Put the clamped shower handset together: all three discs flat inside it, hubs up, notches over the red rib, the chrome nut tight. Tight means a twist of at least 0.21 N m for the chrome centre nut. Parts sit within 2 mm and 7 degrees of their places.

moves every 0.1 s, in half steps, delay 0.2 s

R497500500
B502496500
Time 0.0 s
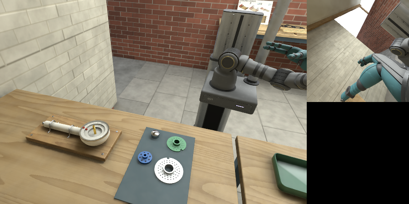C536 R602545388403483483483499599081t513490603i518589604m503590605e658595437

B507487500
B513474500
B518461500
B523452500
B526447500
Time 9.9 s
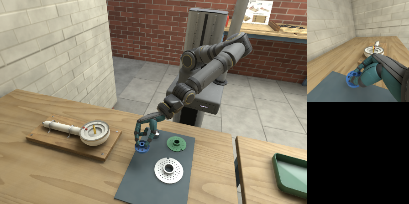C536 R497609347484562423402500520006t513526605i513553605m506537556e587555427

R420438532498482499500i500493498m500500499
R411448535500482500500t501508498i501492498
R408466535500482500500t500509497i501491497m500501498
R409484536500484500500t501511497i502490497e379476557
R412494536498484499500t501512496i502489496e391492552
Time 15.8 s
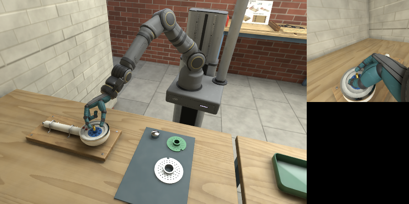C536 R456605364518563424403501478017t513519605i513560606m506538555e514541462

R619488495502456501500
R622500495502456501500
R622506495500456500500m500500501e469548547
R622512495500456500500e466552537
R623516494500456500500e465556526
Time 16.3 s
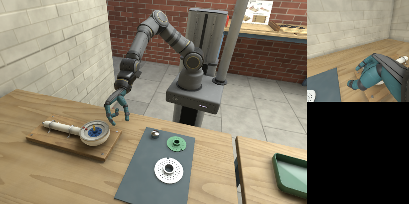C536 R480600364540563434414500448021t513516605i513563606m505536562e507547479

R623526494500456500500e467556511
R620536494500456500500
R605546494500456500500
R588554495501456498500
R566554496501460498500
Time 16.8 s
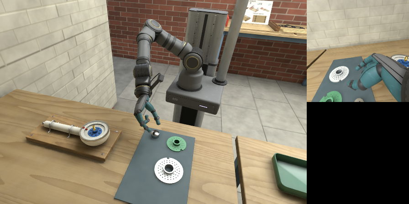C536 R508606363559564451436499423021t513516605i513563606m505536562e501557483

R548546496502466501500
R529528496500478500500
R513514497500488500500
hold
R500500500
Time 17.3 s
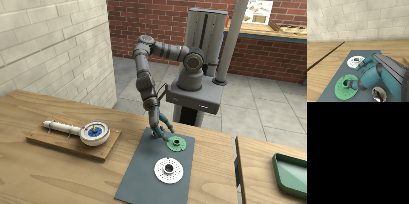C536 R521616363570564468458500409021t513516605i513563606m505536562e494575480

hold
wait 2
R510504498
R521508497
R528514498
R527516496
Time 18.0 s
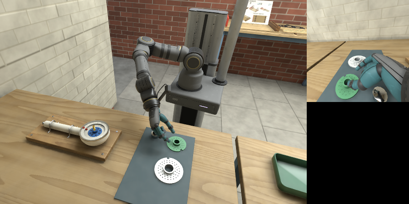C536 R521616363570564468459500409021t513516605i513563606m505536562e493576479

R523522498
R514526499
R506526500
R503522500
R501514498
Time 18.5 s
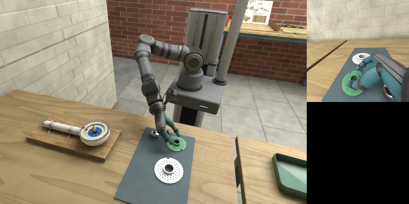C536 R527620362570564468459500409021t513516605i513563606m505536562e494574477

hold
Rt499500500
Ri500500499
hold
Rt499504500i500496500
Rt499506499
hold
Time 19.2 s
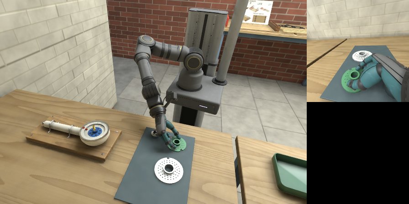C536 R527623362570564468459500409021t514516605i513562605m505536562e494574476

Rt499506500i500495500
Rt499501500i499494500
Rt499499500i499494500
Rt499501500i500498500
Rt500507499i501494498
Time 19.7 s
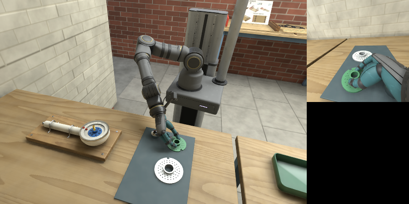C536 R527623362570564468459500409014t513520605i513557606m505536562e494574476

Rt501513497i502490496m500500498
Rt501516496i502486496m500500497
R500498500t500512497i501489497
R498490499t499507498i500493498m500500497
R498478499t499506499i500494499m500500497
R500460500t500506499
R499448502m500500497e505482509
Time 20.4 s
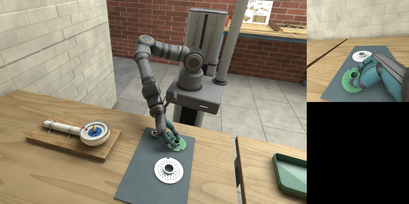C536 R527622362570564468459500409012t513521604i513556605m505536559e494574477

R490442499i501494498e503488513
R482448500e501498511
R483466499e499502507
Re500502503
hold
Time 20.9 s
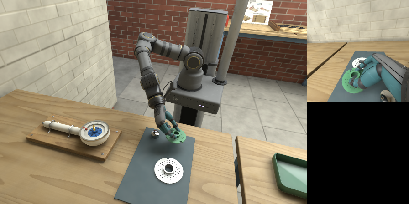C536 R525611362570564468459500409012t513521605i513556605m505536555e494571479

R500500500
hold
R497498500500504500500
R486490501500516500500
R472480502500532500500
R462472505500542500500
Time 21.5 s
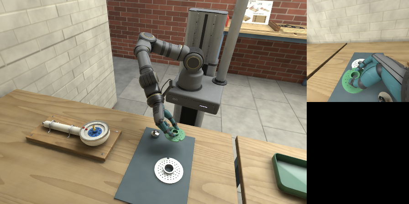C536 R524610362570564467458500409012t513521605i513556605m505536555e495569479

R462472505502546501500
R462472505502546501500
R461474503500546500500
R458474504500546500500t502507499m500501500
R458476504500546500500
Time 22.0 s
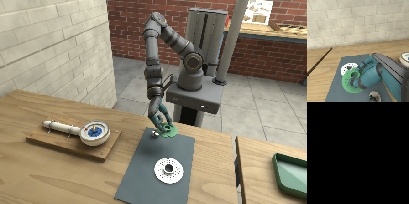C536 R516605362557565449433500425012t513521605i513556605m505536555e508546479

R456480502502546501500t502508498i501493499m500501499
R455482504500546500500t500509497i501491498
R453482503499546502500t500511497i501490497m500500498
R452484504499546502500t500511497i502488497
R452486501500546503500t500512497i502487496
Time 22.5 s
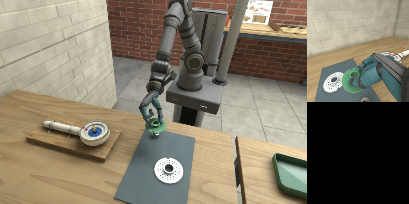C536 R506601363536564433411501454012t514522604i513556605m505537554e534528468

R453492503502546501500t501513496i502486496
R453498503502546501500m500501500
R452502504503546500500i502487496
R453508503503546500500
R455508501503546500500
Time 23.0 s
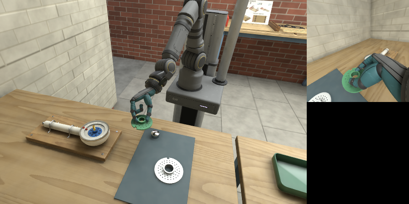C536 R494597363509563423401500488012t513522604i512556605m505537553e547526461

R455510501503546500500
R453508500501546498500
R453506500500546500500t500509498i501491498
R453506500500546500500t500505499i501494499
R453506500500546500500m500499501
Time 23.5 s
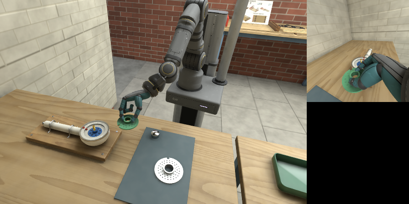C536 R483598363482564425403500523012t513522604i512556605m505538553e545528453

R453506500500546500500
R452506499500546500500
R453506497500546500500
R453504497500546500500
R453504497502546501500
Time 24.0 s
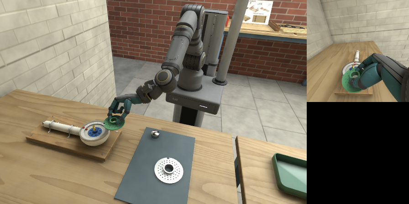C536 R471600364457564437417500556012t513522604i513556605m505537554e541534443

R452504499502546501500
R452506499500546500500
R454506498499542502500
R460506498499534502500t500507499i501492498
R476502498499522502500t500509498i502491497
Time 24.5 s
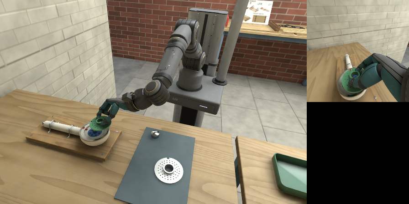C536 R460601364437565457443500582012t513522604i513556605m505537554e535546431

R489500501500510500500t500510498i502489497
Rt501512497i502489497m500501499
Rt500508498i500493498
Rt500506499i500495499
Rm500500501
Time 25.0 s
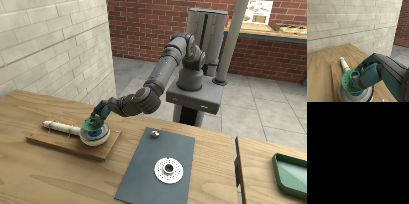C536 R454602364431565467457500590012t513521604i513555605m505537554e532555425

R500502497500498500500i501494499
R500504497500496500500t501506499
R500508497
R500508500
R500512500
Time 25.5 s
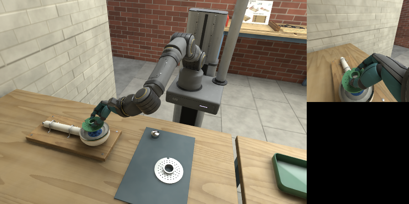C536 R455602363431565467456500590013t513521604i513556605m505538554e532555425

R500512500
R499512502
R499512502
R499512502
R500512500
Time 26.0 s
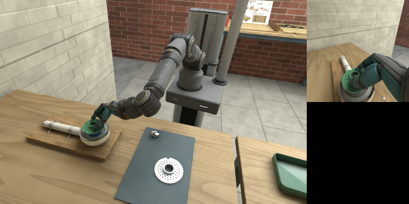C536 R455605363431565466456500590013t513521604i513556605m505538554e531556425

R500512500
R500512500
R500512500
R499512502
R499512502
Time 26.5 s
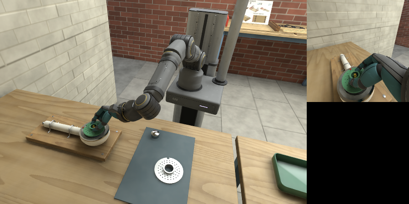C536 R455607363431565466456500590013t513521604i513556605m505538554e531556424

R499512502
R500512500
R500512500
hold
hold
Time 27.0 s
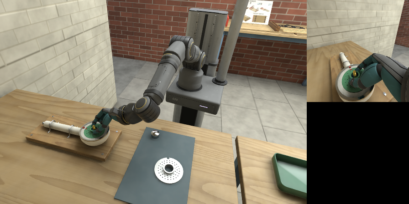C536 R454610363432565466456500590013t513521604i513556605m505538554e531558424

Rt500505499i501495499
R500500500t500502500i500498500
Rt500499500i500501500
R499496502i500502500
R499486502t500498500i500502500
R500472500t500497500i500503500
R506452500500496500500t500494500i500506500m500500501
R517440496499490502500t500493500i500508500m500499504
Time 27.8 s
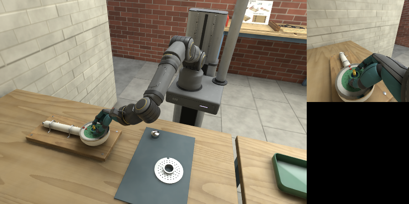C536 R455610363432565466456500590015t514520605i513558606m505538554e531557424

R544450488499486502500t499494500m500500505
R575468477499484502500m500500505
R595488470499486502500m500500504
R604498467499486502500m500499503
R604502467500486500500m500499502
